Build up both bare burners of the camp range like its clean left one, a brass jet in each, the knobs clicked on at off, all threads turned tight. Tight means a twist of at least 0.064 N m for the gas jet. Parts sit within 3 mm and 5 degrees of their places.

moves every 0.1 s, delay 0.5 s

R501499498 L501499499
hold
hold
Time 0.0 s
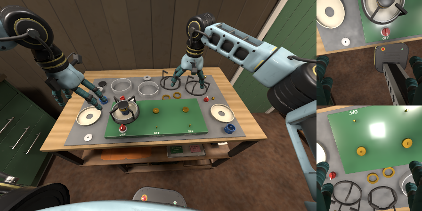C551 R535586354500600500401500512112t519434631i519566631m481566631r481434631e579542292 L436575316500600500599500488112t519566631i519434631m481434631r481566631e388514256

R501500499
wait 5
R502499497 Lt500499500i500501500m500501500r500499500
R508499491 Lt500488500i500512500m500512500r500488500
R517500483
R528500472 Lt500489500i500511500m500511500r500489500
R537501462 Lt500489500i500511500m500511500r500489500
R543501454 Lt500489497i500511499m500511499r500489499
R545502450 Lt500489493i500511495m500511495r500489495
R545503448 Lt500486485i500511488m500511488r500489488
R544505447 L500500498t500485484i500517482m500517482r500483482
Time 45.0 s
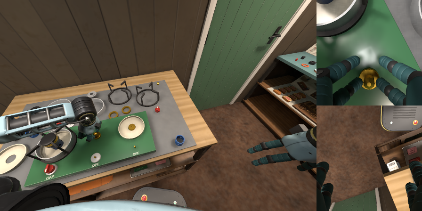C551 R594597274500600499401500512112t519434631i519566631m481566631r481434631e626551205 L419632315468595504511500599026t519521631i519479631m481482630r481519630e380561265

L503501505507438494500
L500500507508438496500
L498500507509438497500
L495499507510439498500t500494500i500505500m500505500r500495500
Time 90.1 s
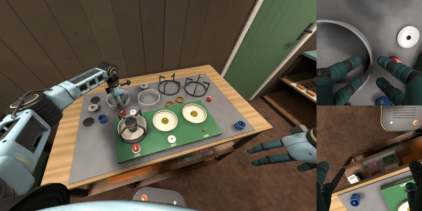C551 R594597274500600499401500512112t519434631i519566631m481566631r481434631e625551204 L443636368500600500550500413022t519519631i519481631m481482631r481519631e413570299

Lt500495500i500504500m500504500r500496500
Lt500495500i500504500m500504500r500496500
Lt500495500i500504500m500504500r500496500
Lt500495500i500504500m500504500r500496500
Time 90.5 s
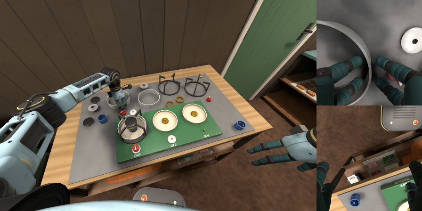C551 R594597274500600499401500512112t519434631i519566631m481566631r481434631e625551204 L444642368500600500550500414015t519515631i519484631m481484631r481516631e414572299

Lt500496500i500504500m500504500r500496500
Lt500500499i500504500m500504500r500496500
Lt500500499i500499500m500499500r500496500
Lt500493497i500509496m500509496r500492496
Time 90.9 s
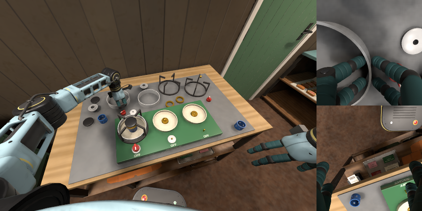C551 R594597274500600499401500512112t519434631i519566631m481566631r481434631e625551204 L444642368500600500550500413005t519509631i519488631m481489631r481512631e414572299

Lt500481491i500524486m500524486r500477486
Lt500474484i500536474m500536474r500466474
L499498499t500476485i500535475r500468476
L500488498t500475483i500538471m500537471r500465472
L502476496500501500500t500474482i500539469m500538469r500464470
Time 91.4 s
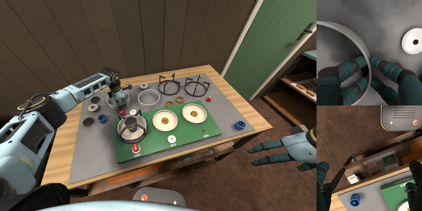C551 R594597274500600499401500512112t519434631i519566631m481566631r481434631e625551204 L444642368500600500550500413001t519507631i519490631m481491631r481508631e414572299

L510462491501505500500
L518454485501509501500
L528451477502514501500
L535454471502517501500
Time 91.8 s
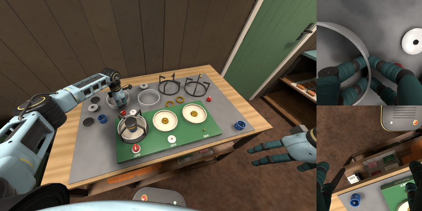C551 R594597273500600499401500512112t519434631i519566631m481566631r481434631e625551204 L444642368500600500550500413000t519504630i519492630m481493630r481506630e413571299

L541459466502521501500
L544465463502522501500
L546469461502524501500
L548473460502525501500
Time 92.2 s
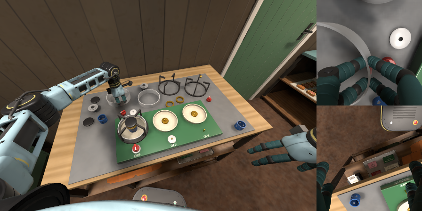C551 R594597273500600499401500512112t519434631i519566631m481566631r481434631e626551204 L448629365499600501544502410000t519503630i519492630m481493630r481505630e409566298

L549476460503525500500
L550480459503525500500t499475484i500539468r500464471
L550485458503526499500
L551492458503527499500e524505511
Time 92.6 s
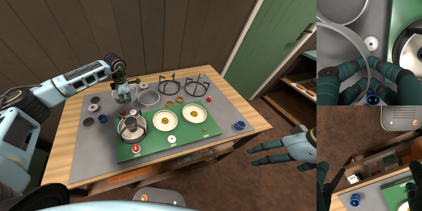C551 R594597274500600499401500512112t519434631i519566631m481566631r481434631e625551204 L462615353499600505520505402000t519503630i519492630m481493630r481505630e407563298

L550504458503526499500
L547516461503524499500
L538532468502519498500
L527543477501515498500
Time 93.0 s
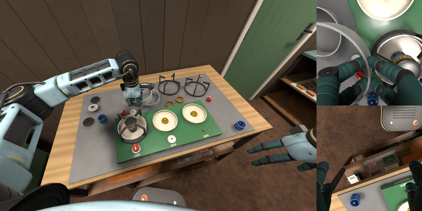C551 R594597274500600499401500512112t519434631i519566631m481566631r481434631e625551205 L480607340500600510490510401000t519503630i519492630m481493630r481505630e412561301

L515546486
L506539492501504499500
L501525496
hold
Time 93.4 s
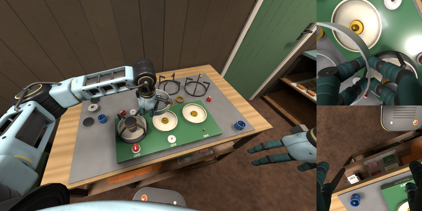C551 R594597274500600499401500512112t519434631i519566631m481566631r481434631e625551205 L497609326504599513460513409000t519504630i519492630m481493630r481505630e421565304

hold
hold
hold
L499504498499500499500
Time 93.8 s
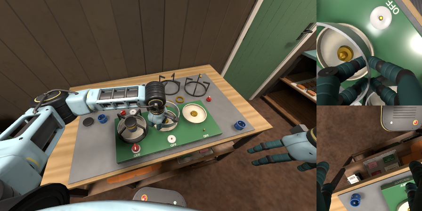C551 R594597274500600499401500512112t519434631i519566631m481566631r481434631e625551205 L503624321506599513451514414000t519504630i519492630m481493630r481505630e423571303

L500509497
L500512497
L499512498
L499510499t499476484i500540467m500538468
L499509500
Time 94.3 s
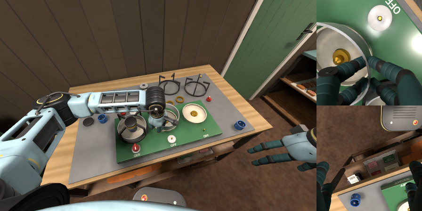C551 R594597274500600499401500512112t519434631i519566631m481566631r481434631e625551205 L503626321507599513451514414000t519504630i519492630m481493630r481505630e423572303

L499508500
L499507499
L499504499
hold
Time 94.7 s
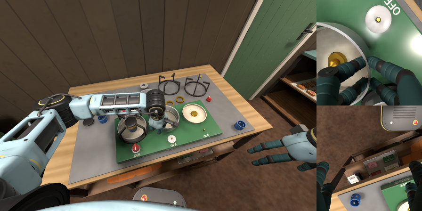C551 R594597274500600499401500512112t519434631i519566631m481566631r481434631e625551205 L503630320507599512451514414000t519504630i519492630m481493630r481505630e423573302

hold
L499501499500500500500t500487494i500523487m500522487r500480488
Lt501500500i500500501m500501500r500501500
Lt500502500i500498500m500498500r500502500
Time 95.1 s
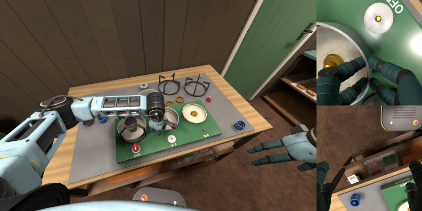C551 R594597274500600499401500512112t519434631i519566631m481566631r481434631e625551205 L503633320507599512451514414000t519504630i519492630m481493630r481505630e424574302

Lt500504500i500496500m500496500r500504500
Lt499511500i500491499m500491499r500510500
Lt500514500i500490499m500489499r500512500
Lt500509501i500495500m500493500r500508501
Lm500498501
L499493499
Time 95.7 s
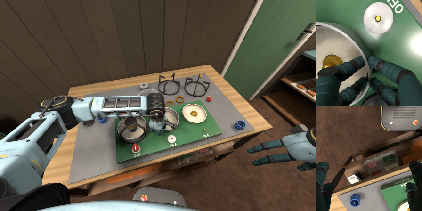C551 R594597274500600499401500512112t519434631i519566631m481566631r481434631e625551205 L503633320507599512451514414001t519506630i519489631m481490631r481508630e424575302

L499483499
L497469500
L493456501499498500500
L485449504499495499500t500512500i500489500m500488500r500512500
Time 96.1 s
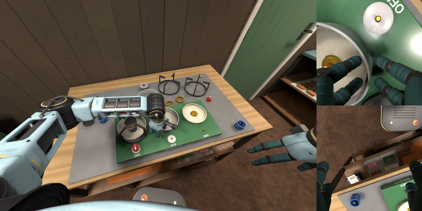C551 R594597274500600499401500512112t519434631i519566631m481566631r481434631e625551205 L503634320507599512451514414021t519518631i519481631m481481630r481518630e424575302

L474447507498491499500t500519500i500481500m500481500r500519500
L462455511497487498500i500483500
L451467515496483497500
L443482517495480496500
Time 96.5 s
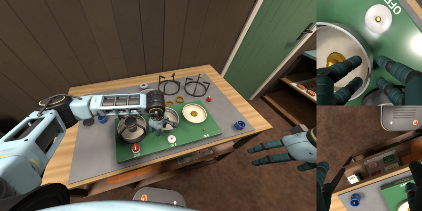C551 R594597274500600499401500512112t519434631i519566631m481566631r481434631e625551205 L503627320507599512451514414020t519518631i519482631m481482631r481518631e422571303

L438494518495478496500
L437503519495477495500
L437508519496477495500
L437509519497477495500
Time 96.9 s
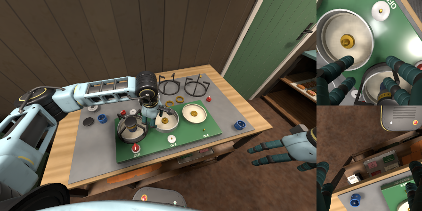C551 R594597274500600499401500512112t519434631i519566631m481566631r481434631e625551205 L493609323508599510462513408053t519535631i519466631m481466631r481534631e412564301

L438510518497478495500
L438510518498478495500
L438511518498478495500
L439514517499478495500
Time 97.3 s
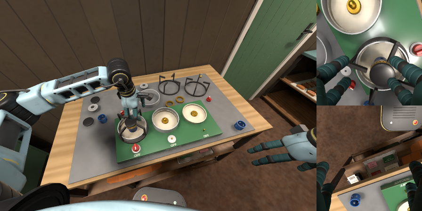C551 R594597274500600499401500512112t519434631i519566631m481566631r481434631e625551205 L472607330512599507489508401057t519537631i519463631m481464631r481537631e397562290

L440519517499478495500
L446526516500480495500
L453534514500483496500
L466538509500488497500
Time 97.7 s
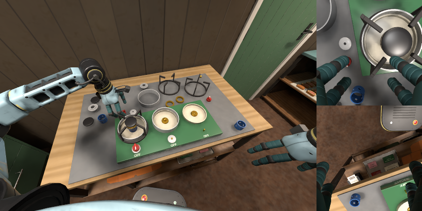C551 R594597274500600499401500512112t519434631i519566631m481566631r481434631e626551205 L450611337517598507517504402057t519537631i519463631m481464631r481537631e386561278

L479538505500493499500
L491529501501497500500
L498516499
L500505499
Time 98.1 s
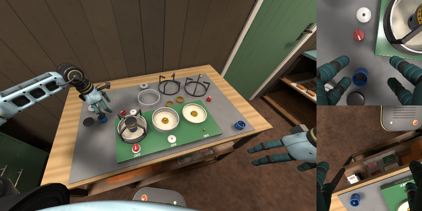C551 R594597274500600499401500512112t519434631i519566631m481566631r481434631e626551205 L430619344522597511542501409057t519537631i519463631m481464631r481537631e382560270

hold
hold
hold
hold
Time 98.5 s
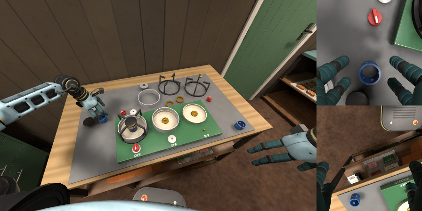C551 R594597274500600499401500512112t519434631i519566631m481566631r481434631e626551205 L423631346522597512550499413057t519537631i519463631m481464631r481537631e382562270

L501505498500499500500
L502511498500499499500
L502517498
L501520498
L501518498
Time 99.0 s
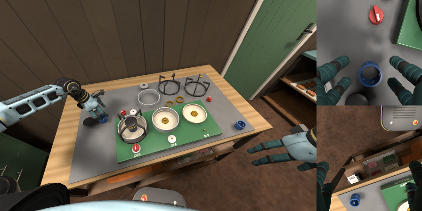C551 R594597274500600499401500512112t519434631i519566631m481566631r481434631e626551205 L423632346522597513550500413057t519537631i519463631m481464631r481537631e382562270

L500515499t500494500i500506500m500506500r500494500
Lt500488500i500512500m500512500r500488500
Lt500488500i500512500m500512500r500488500
L500500499t500497499i500505499m500505499r500495499
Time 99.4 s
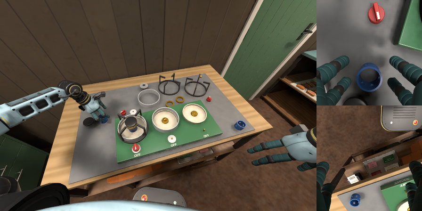C551 R594597274500600499401500512112t519434631i519566631m481566631r481434631e626551205 L423637346523596513550500414057t519537631i519463631m481464631r481537631e383564270

Lt500490497i500517495m500518495r500482495
Lt500481493i500530487m500534486r500467487
Lt500473488i500539479m500544477r500456478
Lt500483491i500526485m500542478r500458479
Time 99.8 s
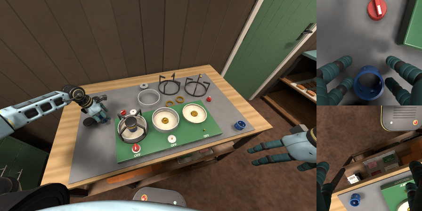C551 R594597274500600499401500512112t519434631i519566631m481566631r481434631e626551205 L423641346523596513550500414039t519527631i519472631m481471632r481529631e383565271

Lt500513506i500480509m500505500r500494500
Lt500514507i500478510m500506500r500494501
Lt500513506i500479509m500507500r500492500
Lm500509500r500490500
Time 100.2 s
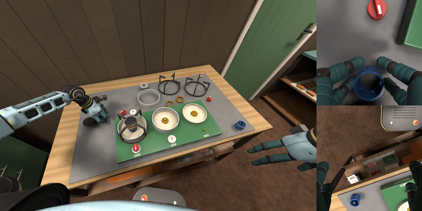C551 R594597274500600499401500512112t519434631i519566631m481566631r481434631e626551205 L423641346523596513550500414000t519509625i519498622m481473631r481528631e383565271

L500498499t500501500i500496501m500511499r500489499
L500489499m500512498r500488498
L501475499500499500500m500513498r500487498
L504458499500497500500m500514497r500486497
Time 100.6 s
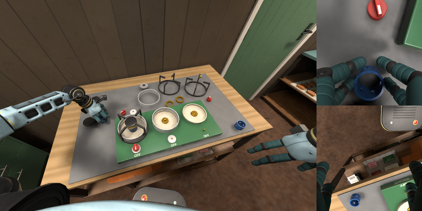C551 R594597274500600499401500512112t519434631i519566631m481566631r481434631e626551205 L423641346523596513550500414024t519521631i519481630m481471632r481529632e383565271

L508446497500494500500m500516496r500485496
L516440496500489500500m500517496r500484496
L525440494499484500500m500518495r500483495
L538447492499476500500m500519495r500482495
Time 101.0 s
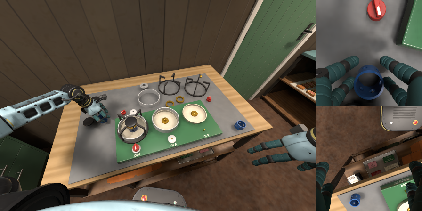C551 R594597274500600499401500512112t519434631i519566631m481566631r481434631e626551205 L424637346523596513551500414029t519523631i519478631m481471633r481528633e383564270

L548456489499469500500m500520494e508495517
L556470487500464500500m500521494r500480494
L560482487500462500500m500521493
L562493487500460499500m500522493r500478493
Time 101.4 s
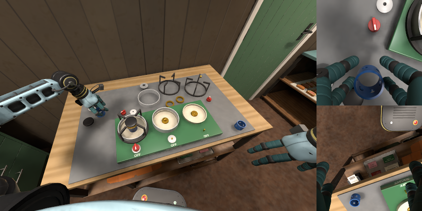C551 R594597274500600499401500512112t519434631i519566631m481566631r481434631e626551205 L428617345521596516560500420029t519522631i519478631m481472633r481528633e381559269

L562498487500460499500m500523492
L562501487500459499500m500524492r500476492
L561502487500460500500
L555501488500464500500m500525491r500475491
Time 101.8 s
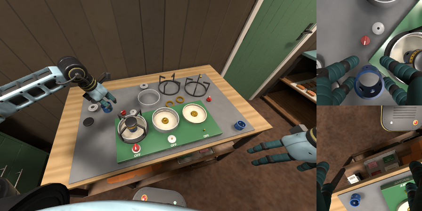C551 R594597274500600499401500512112t519434631i519566631m481566631r481434631e626551205 L447606341512597523587501451029t519522631i519478631m481472632r481528632e385559276

L546501489500470500500m500526491r500474490
L529500493501481499500m500527490r500473490
Lm500528490r500472490
Lr500471489
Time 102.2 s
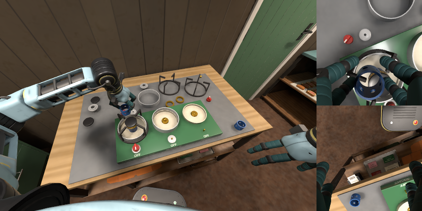C551 R594597274500600499401500512112t519434631i519566631m481566631r481434631e626551205 L468606337500597525600500499029t519522631i519478631m481472632r481528632e399565292

Lm500529489r500470489
L498500499500500500500m500530488r500469488
Lm500531488
Lr500468487 B500499500
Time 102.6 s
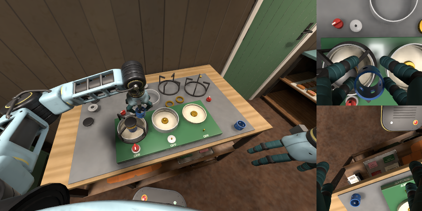C551 R594597274500600499401500512112t519434631i519566631m481566631r481434631e625551204 L480606334493597525596500526029t519522631i519478631m481473632r481528632e412567299

Lm500532487r500467487 B503492500
Lm500533486r500466486 B507478500
Lm500534486r500465486 B512464500
Lm500534485r500464485 B515455500
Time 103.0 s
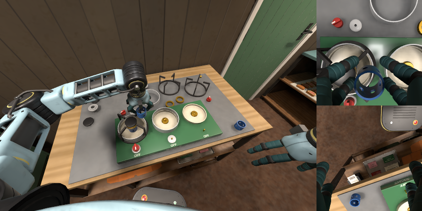C551 R594597274500600499401500512112t519434631i519566631m481566631r481434631e625551205 L481606334493597525596500527029t519522631i519478631m481473632r481528632e412567299

Lm500535485 B516452500
Lm500536484r500463484 B515455500
Lr500462483 B512464500
Lm500537483r500461483 B507478500
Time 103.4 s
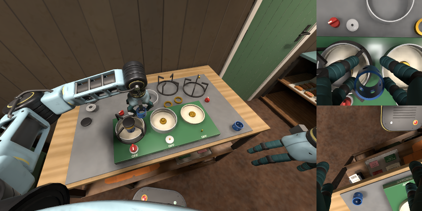C551 R595596274501600499401501512112t519434631i519566631m481566631r481434631e628551205 L482606335494597525596499527029t519522631i519478631m481473632r481528632e415567300

Lm500538483r500460482
L495499498m500538482
Lm500539482r500459481
hold
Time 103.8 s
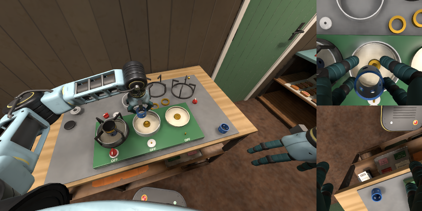C551 R593598273499600499401499512112t519434631i519566631m481566631r481434631e623551204 L480606334493597525596500527029t519522631i519478631m481473632r481528632e410567299

Lm500540481r500458480
hold
Lm500541480
hold
